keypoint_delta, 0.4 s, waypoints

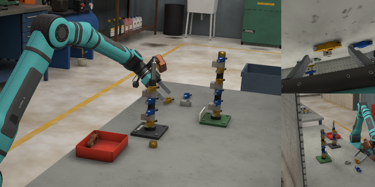R 143 576 2107, 73 64 -24, 32 0 95, 105. Camera 615, 1 26 96, 100 -5 0

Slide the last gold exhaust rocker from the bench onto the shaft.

R513521496500501500500500500
